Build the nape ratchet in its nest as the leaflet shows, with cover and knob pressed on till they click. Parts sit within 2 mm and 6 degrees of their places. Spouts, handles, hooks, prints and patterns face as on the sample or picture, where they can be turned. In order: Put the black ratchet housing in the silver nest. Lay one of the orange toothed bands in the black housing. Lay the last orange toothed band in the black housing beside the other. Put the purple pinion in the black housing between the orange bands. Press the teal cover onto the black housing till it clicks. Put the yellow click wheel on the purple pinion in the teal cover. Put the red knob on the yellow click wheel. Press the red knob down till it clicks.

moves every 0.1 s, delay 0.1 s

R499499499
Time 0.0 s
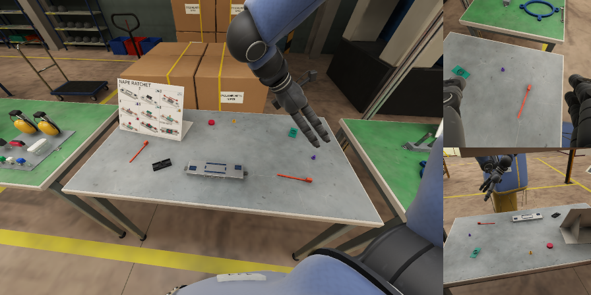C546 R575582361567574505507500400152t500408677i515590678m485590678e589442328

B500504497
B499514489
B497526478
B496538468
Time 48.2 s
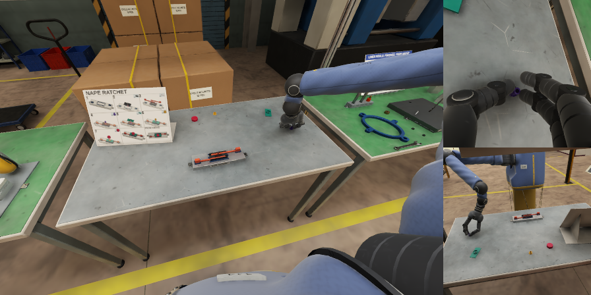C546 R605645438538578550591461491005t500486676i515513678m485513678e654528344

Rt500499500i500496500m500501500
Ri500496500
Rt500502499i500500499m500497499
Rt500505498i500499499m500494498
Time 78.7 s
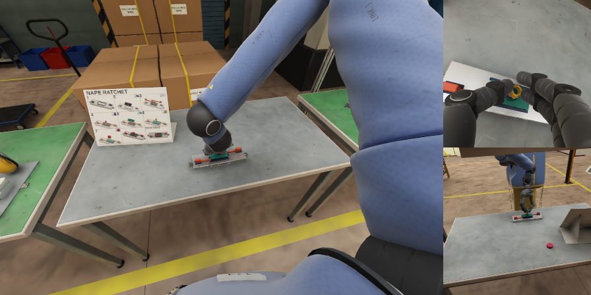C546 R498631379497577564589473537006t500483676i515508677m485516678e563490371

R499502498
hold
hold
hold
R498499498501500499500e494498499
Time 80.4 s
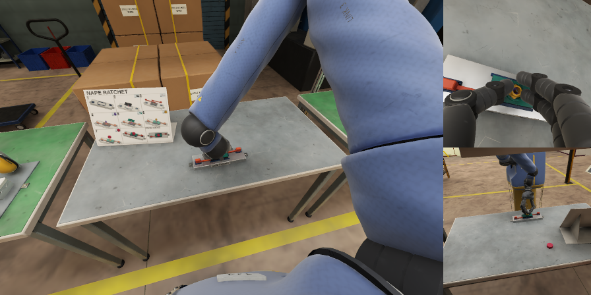C546 R497637378500576565589470535006t500483676i515508677m485516678e549489370

R500498499
hold
hold
hold
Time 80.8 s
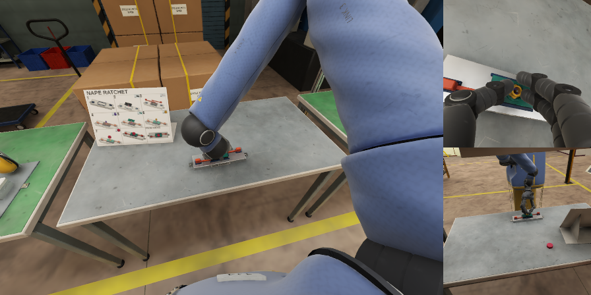C546 R497637378500576565589470535006t500484676i515508677m485516678e549489370

hold
hold
Rt500501500m500497499
Rt500501500m500499500
Rt500499500i500501500m500501500
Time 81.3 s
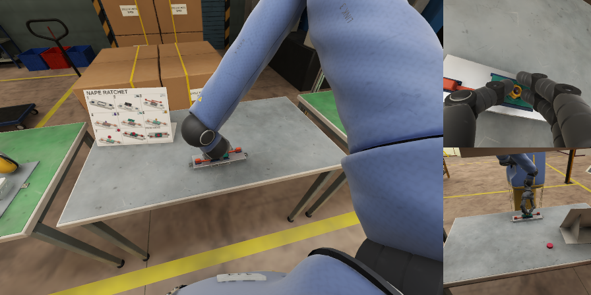C546 R497637378500576565589470535006t500483676i515508677m485516678e549489370

Rt500497500i500503500m500503500
Rt500496500i500504500m500504500
hold
Rt500497500m500501500
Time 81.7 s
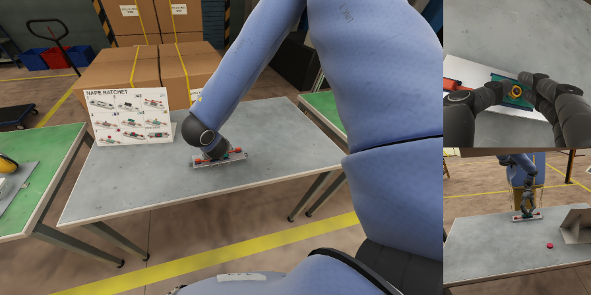C546 R497637378500576565589470535010t500482676i515510677m485519679e549489370

Ri500501500
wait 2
R499498499
R499497499
R499496498t500501500i500506500
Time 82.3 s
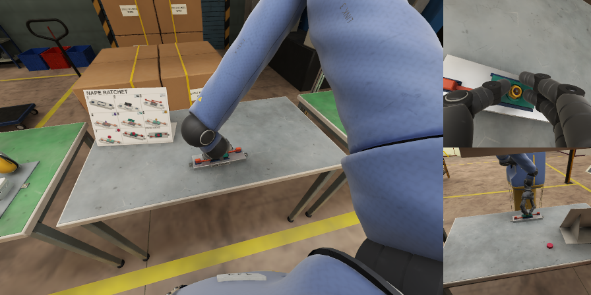C546 R497636378500576565589470535015t500479676i515512677m485520679e549489370

R499494498i500507501
R499493499t500501501
R499492499
R499493499m500499499
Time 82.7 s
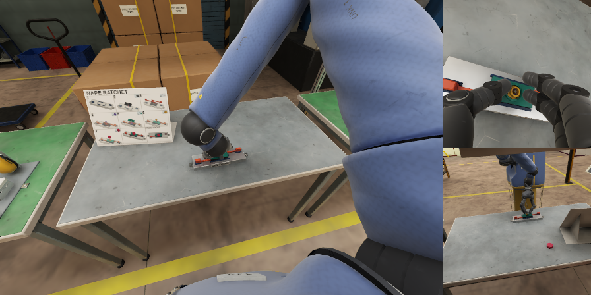C546 R497634378500576564589470535017t500480676i515518678m485520679e550487369

hold
hold
Rt500502500i500499500m500498500
R499498499499500494500t500505500i500495500m500496500
R499498499497500486500t500505500m500496500
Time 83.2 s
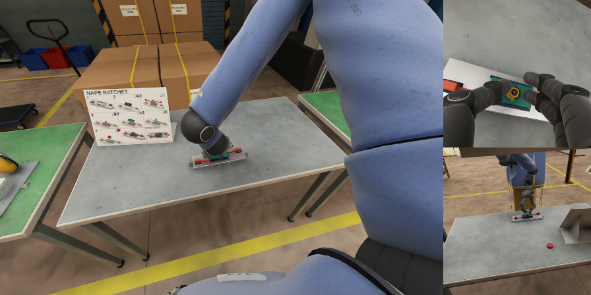C546 R497633378500576565589470535016t500480677i515518678m485519678e551486369

R497498499497500487500t500505500i500495500m500495500
R498498499t500505500i500495500m500495500
Rt500505500i500495500m500495500
Rt500505500i500495500m500495500
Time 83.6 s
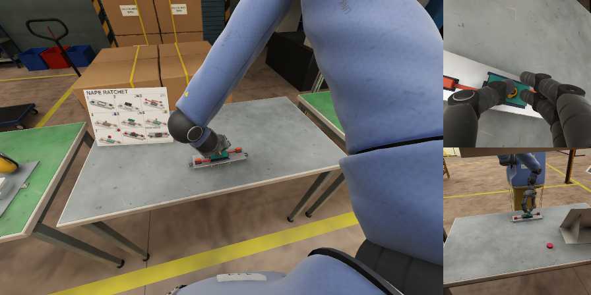C546 R498633378512578562583459536004t500486677i515513678m485514678e543484367

R500498499t500504500i500495500m500495500
Rt500501500i500499500m500499500
R499500499t500505498i500496499m500497499
R499503499t500509496i500493497m500494497
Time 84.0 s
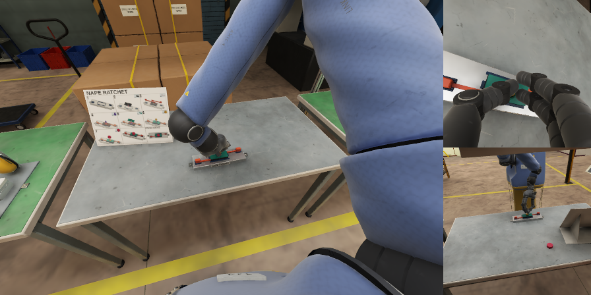C546 R498633378511578562584459536000t500491677i515508678m485509678e543484367

R499505499t500512494i500491496m500491496
R499505499t500508497i500494497m500494498
R500504498t500501500i500499500m500499500
R500505498
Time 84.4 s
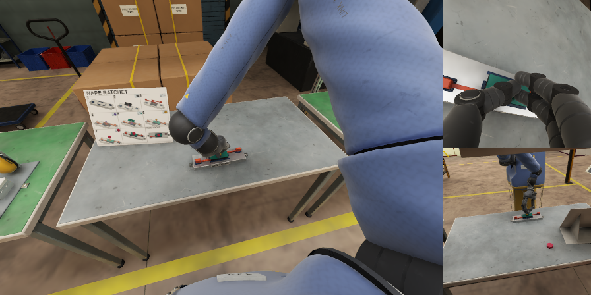C546 R497635379511578562584459536000t500495675i515506677m485506677e542486368

R500507499t500503498i500495498m500496498
R500498499t500502500m500496499
Rt500500501i500496498m500496499
Rt500501500
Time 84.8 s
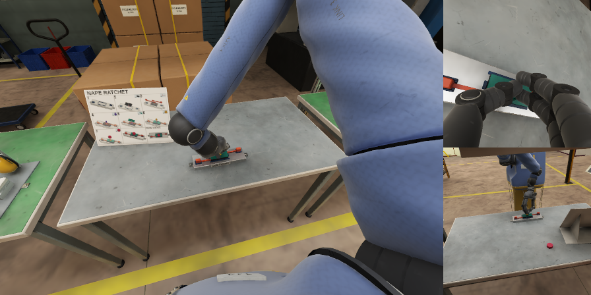C546 R497635379511578562584459536000t500496675i515507678m485508677e542486368

Ri500497499m500498499
Ri500496499m500497499
Rt500502499
Ri500495498m500496499
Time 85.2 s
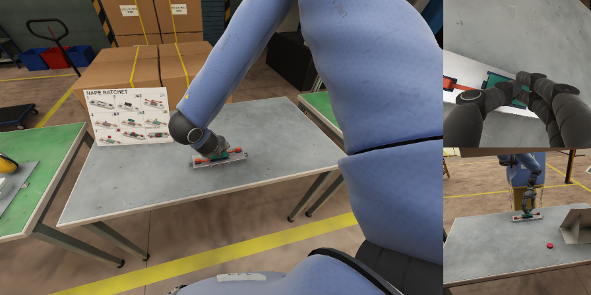C546 R497635379511578562584459536000t500496675i515507678m485507678e542486368

Rt500499500i500498499m500499499
Rt500498501m500499500
R500499498t500494501i500503500m500504500e500499499
Rt500482502i500515500m500516501e496494496
R499498499t500473502i500525501m500527501e494491494
Rt500475502i500521500m500526500e494491494
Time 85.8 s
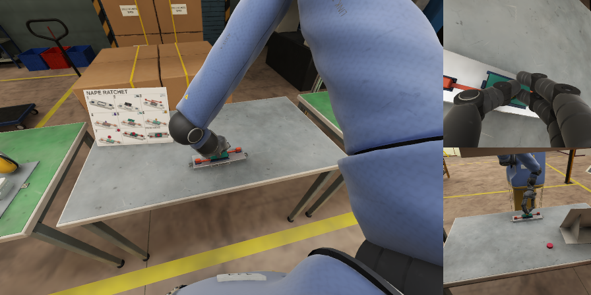C546 R498635378511578562584459536000t500493674i515510678m485512678e541484367

R499499499t500471502i500519500
R500496499t500486500
R500492498t500493500
R499488499t500499500
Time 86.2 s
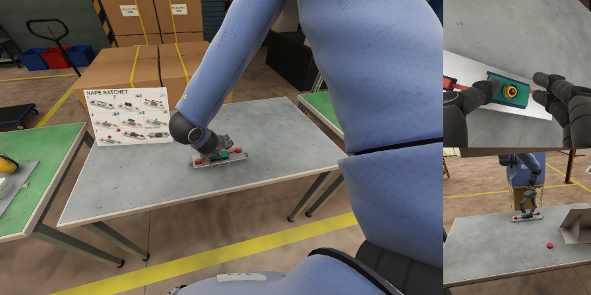C546 R498634379512578562584459536048t500464677i515533678m485536678e539481365

R496484505t500501500
R493481513e517488495
R487484524500500501500e521493498
R482489536500500502500e529509508
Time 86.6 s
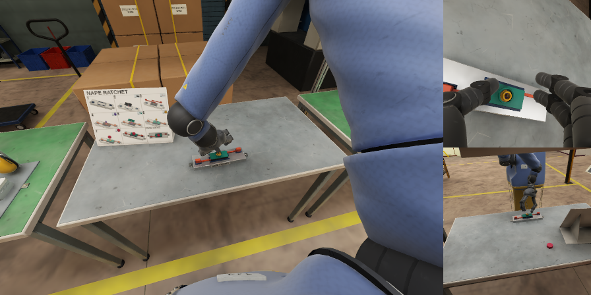C546 R497628381511578562584459536054t500461677i515537678m485538678e543476363

R480494543500500503500e530518513
R479498545501499504500e524517512
R478499545501499505500e519516510
R477498545501499505500e521521512
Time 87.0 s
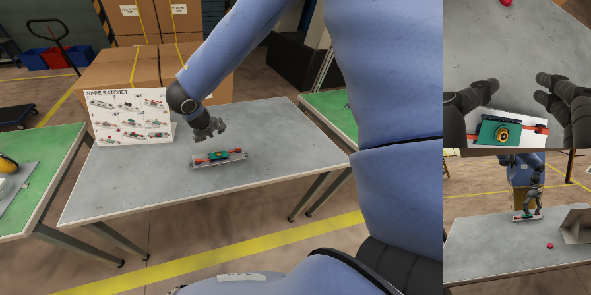C546 R489625397509578561585462536054t500461677i515538678m485538678e553481366

R478498544501498505500e523526514
R478499545501498506500e528537518
R479500545501499506500e525539517
R480500546501499506500
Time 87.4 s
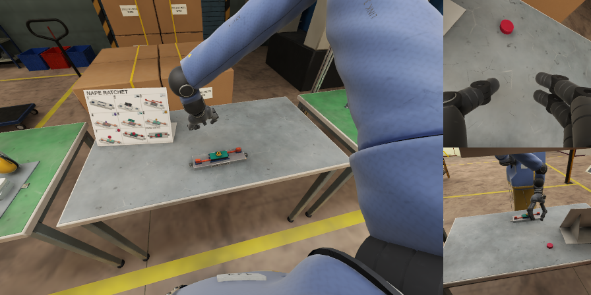C546 R480625417503578562587467537054t500461677i515538678m485538678e562491371

R478499545502499506500
R477498545502499506500
R477501544501499505500
R478504544501498505500e495520508
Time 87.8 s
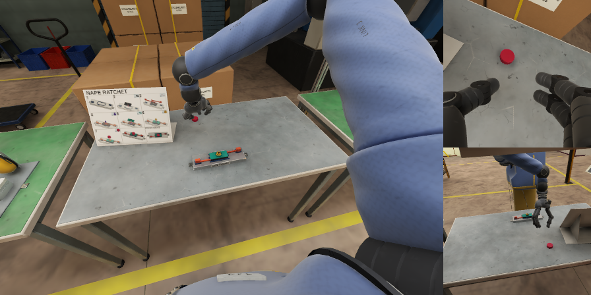C546 R469625440496578562589475538054t500461677i515538678m485538678e565501375

R481512538501498505500
R485519531501499505500
R490525519501499504500
R494524509
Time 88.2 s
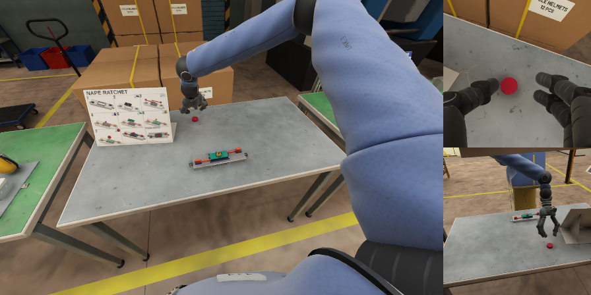C546 R461630458490578562590481539054t500461677i515538678m485538678e562510378

R497518502501500502500
R498510499
R499505498
hold
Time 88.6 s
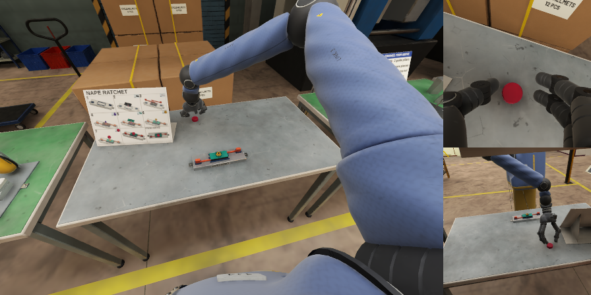C546 R460639461488577563591483539054t500461677i515538678m485538678e561516380

hold
R499499499
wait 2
R498502499
R497506499501499500500
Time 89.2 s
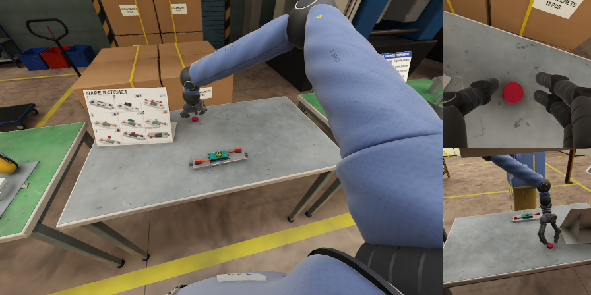C546 R460640461487577563591483539054t500461677i515538678m485538678e561517380

R497510499
R498512499
R499510499
R500506499
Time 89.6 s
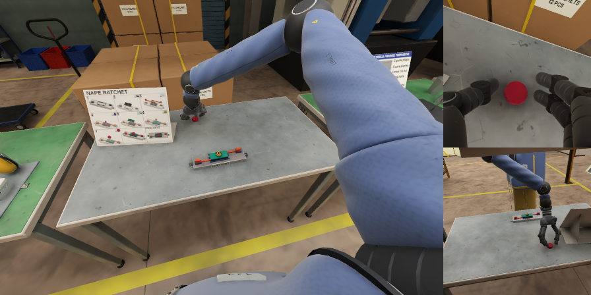C546 R459644461487576563590483540054t500461677i515538678m485538678e560520381

hold
hold
hold
R499499499t500504500i500495500m500496500
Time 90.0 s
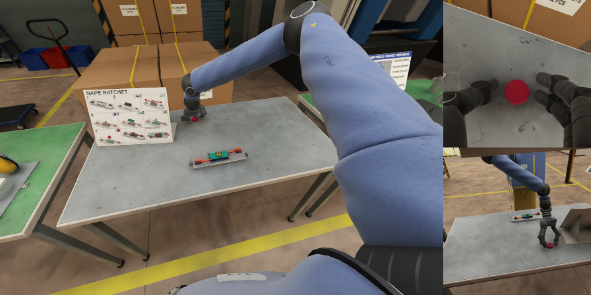C546 R459646461487576563590483540054t500461677i515538678m485538678e560521381

R499500499t500512500i500487500m500488500
Rt500512500
Rt500501500i500499500m500499500
Rt500504499i500496499m500497499
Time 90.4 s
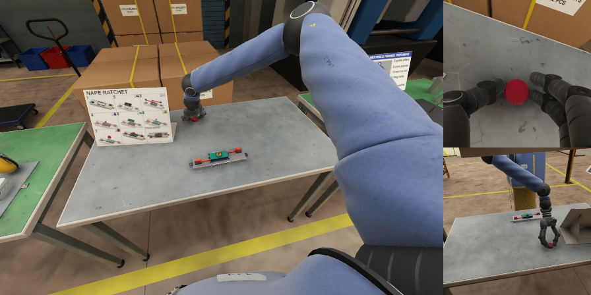C546 R459646461487576563590483540036t500470677i515528678m485529678e560521381

Rt500508498i500494498m500493498
Ri500492498
R499499499t500505499i500496499m500495499
Rm500493499
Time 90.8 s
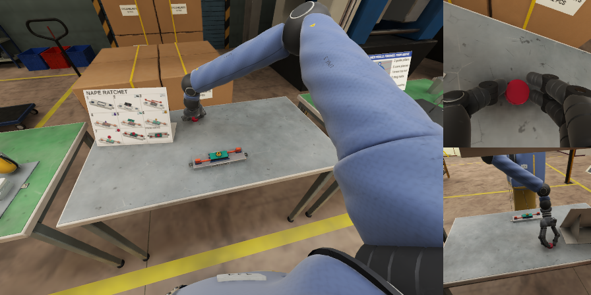C546 R459646461487576563590483540029t500473676i515522677m485529678e560521381

hold
Rt500504499
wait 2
R499494499
R500486498
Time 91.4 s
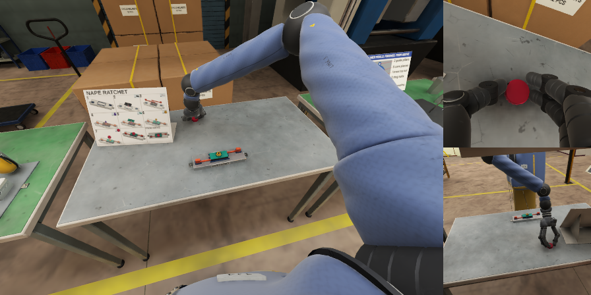C546 R459646461487576563590483540029t500473676i515522677m485529678e560521381

R501474496500502500500
R502464492499503500500e502480495
R506460482499504500500t500506498i500499500m500492498e505474493
R512463472499506500500e508474492
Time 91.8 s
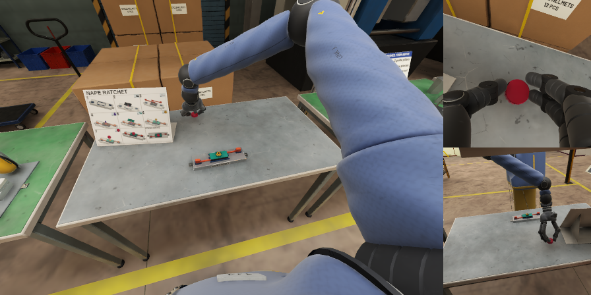C546 R460635459488577563591483537029t500473676i515522677m485529678e561515380

R517475462498508499500t500507498i500498500m500491498
R520487455498510499500t500508498i500497500m500490498
R520495452499511499500t500509497i500496499m500489497
R520499452499512498500t500510497i500496499m500487497
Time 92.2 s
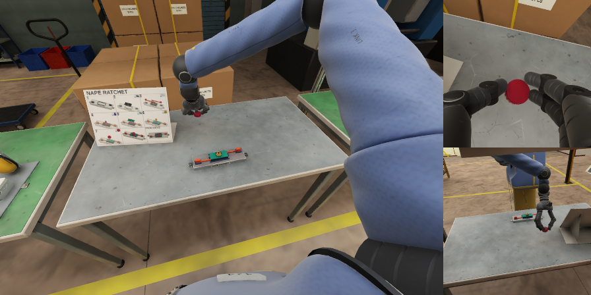C546 R468625442496578563595484526027t500474676i515519677m485529678e565504377

R520499452499512498500t500511497m500486496e489491497
R520499451499512498500i500497499e487490497
R521499451499512498500t500510497e480481493
R521499452499512498500t500508498i500499500m500488497e470470487
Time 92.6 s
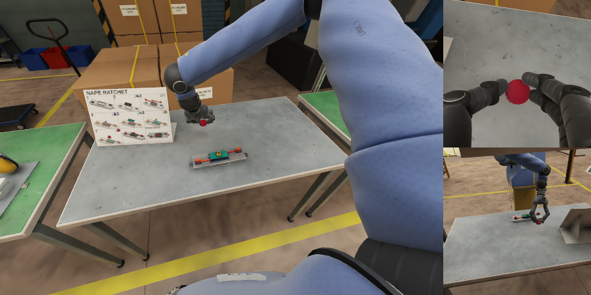C546 R476626424506578562598484512025t500475676i515516676m485529678e562500375

R520499451500512498500t500507498i500502501m500489497e460462481
R520499451501512498500t500506498i500503501e461469482
R521499451501512498500i500503501m500490498e461471481
R521501453500511498500t500505499m500491498e463476482
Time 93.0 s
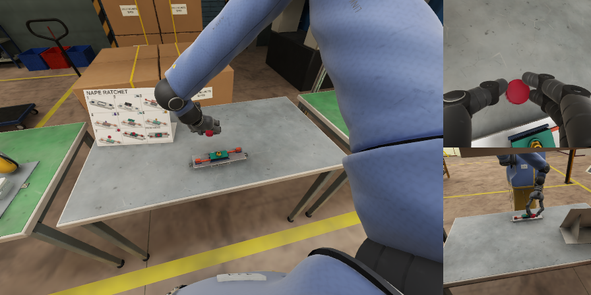C546 R487625400518578561598483493026t500475676i515517676m485529678e548485368

R520502456500509498500e462477480
R518505460500507499500i500501500m500490497e465484482
R513509469500505499500
R508513479500504499500t500505498i500502500m500492498
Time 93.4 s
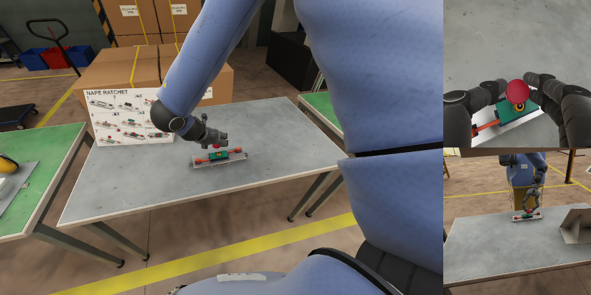C546 R496627383525577559597482482027t500474677i515518676m485529678e531474359

R504512489t500504499
R501507496t500502499i500503501m500493499
R500503498
R499501498t500503499
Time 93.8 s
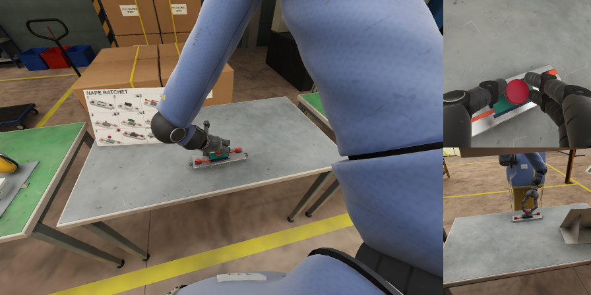C546 R498632379528576558596481479029t500473677i515521677m485528678e526478360

R498500498
Rt500505499
R499500499
hold
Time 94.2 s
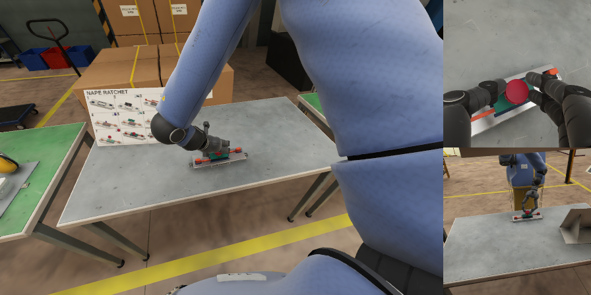C546 R498633379528577558596481479029t500473677i515521677m485528679e526478360

hold
hold
R500498498500499500500t500504499m500494498
R501499498500498500500
R501500498500497500500
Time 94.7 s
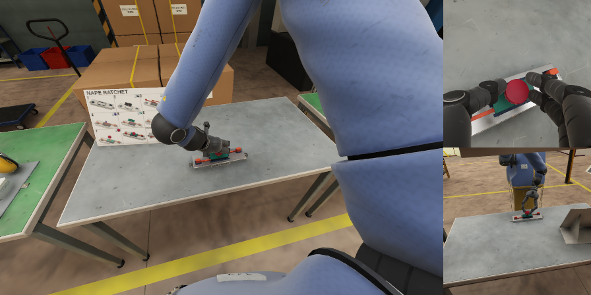C546 R498633379527577558596481480029t500473677i515521677m485528678e526478360

hold
R500501499
R499503499
R499504499
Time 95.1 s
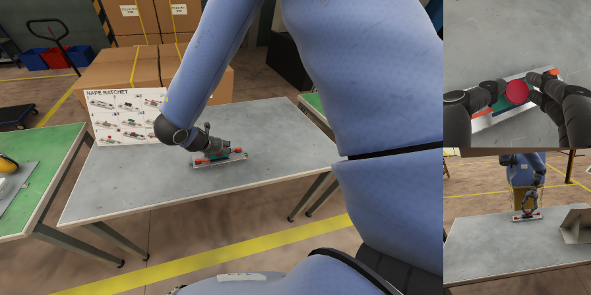C546 R498634379526577559597481482029t500473677i515521677m485528678e527479361

R499504499
R499504498
R500504498
R500502499
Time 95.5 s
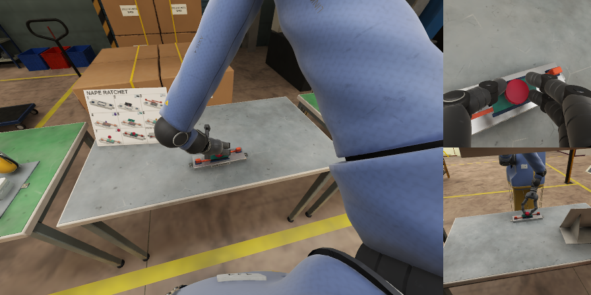C546 R498636378526577559597481482029t500473677i515521677m485528678e525481362

hold
Rt500505499i500499500
Rt500506498m500493498
Rt500507498i500498499m500492498
Rt500503499i500499500m500496499
Rt500499500i500501500m500499500
Rt500498500i500503500m500501500
R499499499t500497500i500504500m500503500
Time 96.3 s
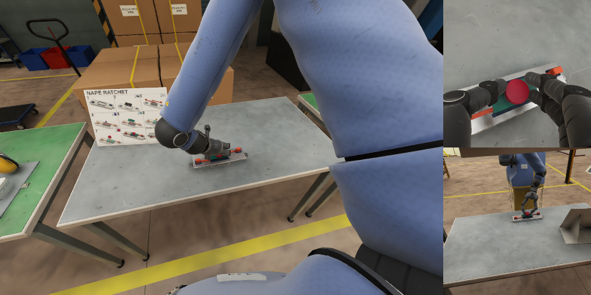C546 R498636379526577559597481482029t500473677i515520677m485528678e525481362

R499498499t500496500i500505500m500504500
Rt500495500i500508501m500505500
R499496498i500507501m500502500
R499493498t500498500i500506501m500499500
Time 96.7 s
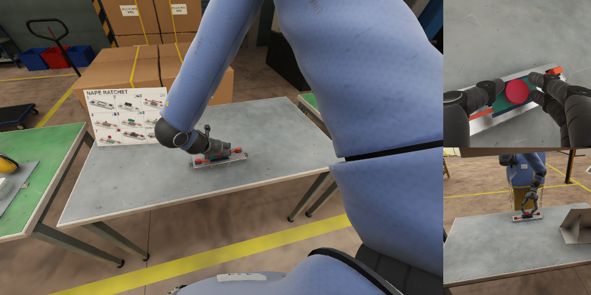C546 R498636379526577559597481482036t500469677i515525677m485531678e525481362

R496489500m500499500
R492485501m500499500e503489494
R488487502
R484494503
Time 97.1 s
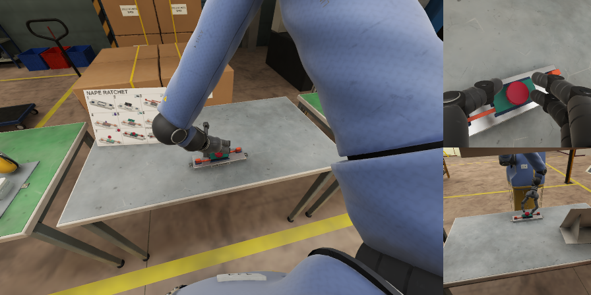C546 R497633379526577559597481482043t500466677i515531678m485532678e526478360

R485499503
R490501502
R494501501
hold
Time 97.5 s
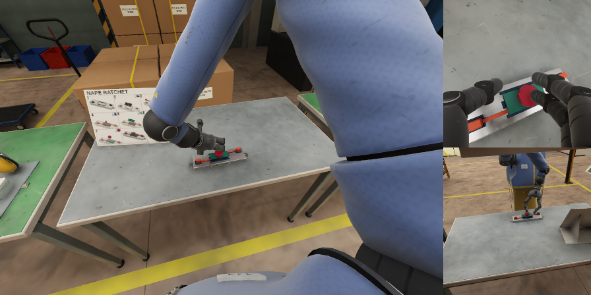C546 R491631381526577559597481482043t500466677i515531678m485532678e524478359

hold
hold
hold
R500501498
R500503498
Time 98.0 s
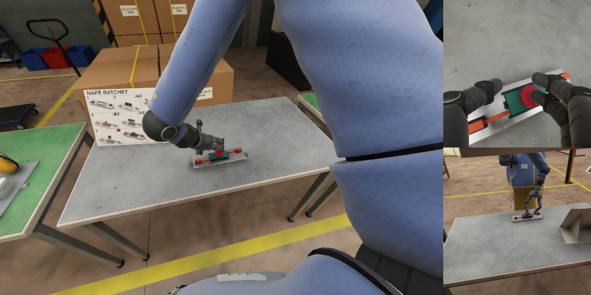C546 R490632381526577559597481482043t500466677i515531678m485532678e523478359

R499504499
R499504499
R499505499
R500507499
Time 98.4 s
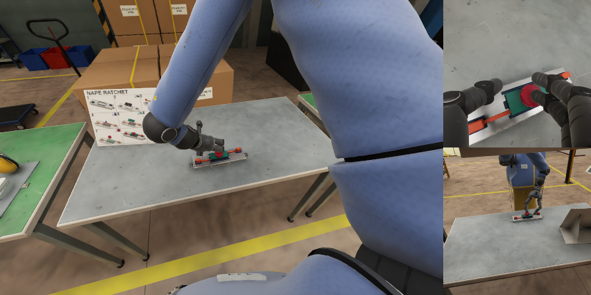C546 R490633381526577559597481482043t500466677i515531678m485533678e522479360

R500509499
R500511499m500498501
R500512499
R500514499m500497502
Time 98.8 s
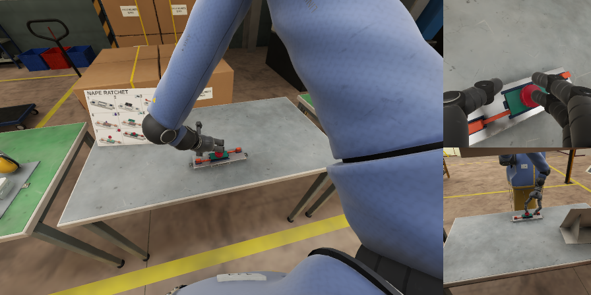C546 R490634381527576559596479482044t500466677i515531678m485534677e521481361

R500516498
R500499499500500500500m500496503
Rm500495504
Rm500496502
